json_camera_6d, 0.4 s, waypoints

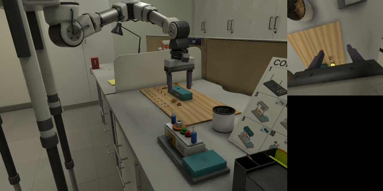R 147 -32 817, 7 95 32, -95 17 -28, 74. Base. Camera 382, -7 -94 -32
{"arm": {"position": [0.147, -0.032, 0.817], "rotation": [0.319, 0.280, -0.906, -0.945, 0.166, -0.281], "gripper": 0.074}, "base": [0.000, 0.000, 0.000]}

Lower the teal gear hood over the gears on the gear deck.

{"arm": {"position": [0.174, -0.079, 0.959], "rotation": [0.320, 0.284, -0.904, -0.945, 0.167, -0.282], "gripper": 0.074}, "base": [0.000, 0.000, 0.000]}
